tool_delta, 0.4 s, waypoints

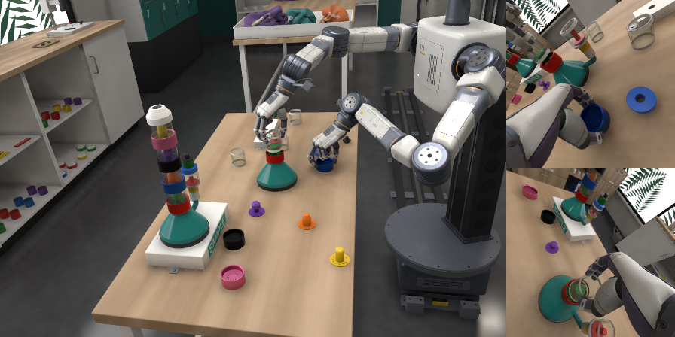R 5 590 1237, 0 100 0, -91 0 -41, 43, tips 15 17 124, 24 75 125, 7 75 125, -10 43 56, -22 42 51. L 173 731 1295, 0 100 0, 99 0 16, 52, tips 15 -13 125, 24 -80 125, 6 -80 125, -10 -43 56, -22 -42 51. Camera 756, -5 49 87, 99 10 0

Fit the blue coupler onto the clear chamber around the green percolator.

R500500511500500500485t501512498i500494499m500494498r500500500l501500501 L500500500500500500485t500487499i499506500m500506499r500501501l501500500
